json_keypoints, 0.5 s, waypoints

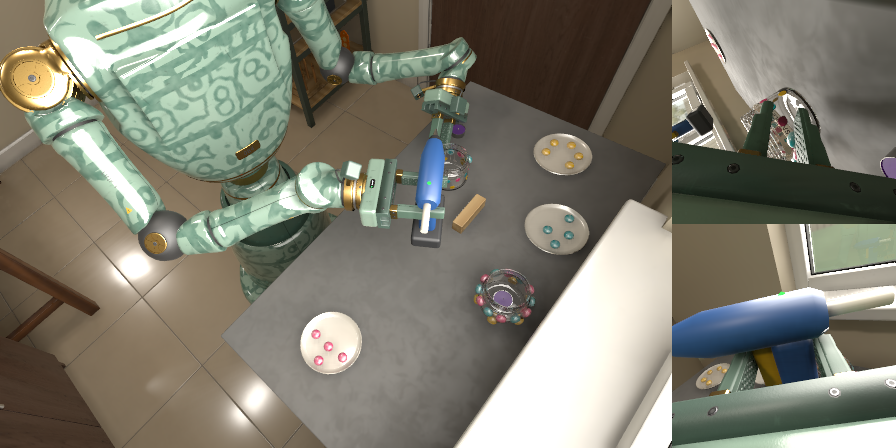R 564 174 1036, 73 68 1, 68 -73 0, 51. L 369 363 843, 52 -70 -50, 22 67 -71, 24. Base. Camera 845 -118 1625, -50 19 -84, 57 80 -16
{"right": {"points": [476.2, 92.7, 1035.7, 539.8, 200.4, 1036.2, 588.1, 148.5, 1036.5]}, "left": {"points": [307.2, 446.9, 902.2, 373.9, 377.8, 826.9, 364.4, 348.6, 858.1]}, "base": [0.0, 0.0, 0.000]}

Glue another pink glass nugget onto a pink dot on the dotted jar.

{"right": {"points": [476.0, 92.7, 1036.3, 540.1, 199.9, 1036.9, 587.5, 149.1, 1037.1]}, "left": {"points": [284.7, 453.3, 934.2, 350.4, 386.4, 856.2, 339.4, 355.8, 885.4]}, "base": [0.1, -0.1, 0.000]}
